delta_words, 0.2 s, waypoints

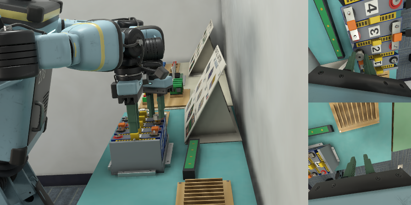R -81 364 1143, 0 100 -2, -9 -2 -100, 24. L -30 436 1476, 0 100 0, -85 0 52, 24. Base. Camera 572, -2 26 97, 100 9 0

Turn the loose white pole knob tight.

R away 1 tipaway 1 L up 1 cw 52 close 5 B499500500
